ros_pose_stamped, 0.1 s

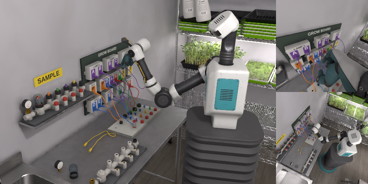R 554 -286 401, 51 13 -85, 24 -97 0, 14, tips 17 26 107, 17 67 108, 6 44 74, -10 40 66, -22 39 59. Base. Camera 177 1337 975, 15 -90 -40, -99 -17 0
pose: {position: {x: 0.5538, y: -0.2865, z: 0.4010}, orientation: {x: -0.954, y: -0.118, z: -0.274, w: 0.034}}
gripper: {position: 0.0144}
thumb: {thumb_x: 0.0172, thumb_y: 0.0262, thumb_z: 0.1067}
index: {index_x: 0.0175, index_y: 0.0674, index_z: 0.1083}
middle: {middle_x: 0.0063, middle_y: 0.0437, middle_z: 0.0739}
ring: {ring_x: -0.0101, ring_y: 0.0404, ring_z: 0.0664}
little: {little_x: -0.0217, little_y: 0.0387, little_z: 0.0592}
base: {forward: 0.0000, left: 0.0000, turn_left: 0.000}

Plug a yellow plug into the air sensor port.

pose: {position: {x: 0.5521, y: -0.2897, z: 0.4011}, orientation: {x: -0.954, y: -0.117, z: -0.274, w: 0.035}}
gripper: {position: 0.0145}
thumb: {thumb_x: 0.0172, thumb_y: 0.0260, thumb_z: 0.1067}
index: {index_x: 0.0175, index_y: 0.0675, index_z: 0.1082}
middle: {middle_x: 0.0063, middle_y: 0.0437, middle_z: 0.0740}
ring: {ring_x: -0.0101, ring_y: 0.0401, ring_z: 0.0663}
little: {little_x: -0.0215, little_y: 0.0386, little_z: 0.0593}
base: {forward: 0.0032, left: 0.0085, turn_left: 0.006}
